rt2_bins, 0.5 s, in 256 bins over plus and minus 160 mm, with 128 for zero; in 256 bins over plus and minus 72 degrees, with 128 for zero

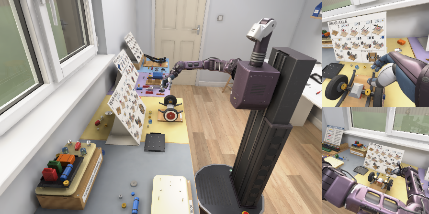R 488 -270 170, -6 74 -67, 98 -7 -17, 26, tips 12 20 105, 20 58 105, 5 59 105, -8 34 56, -18 33 50. Base. Camera 486 949 734, 3 -86 -50, -100 -5 3

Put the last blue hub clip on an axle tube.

0 128 129 128 128 128 128 175 128 128 128 128 128 128 128 128 128 128 128 128 128 128 128 127 225 128
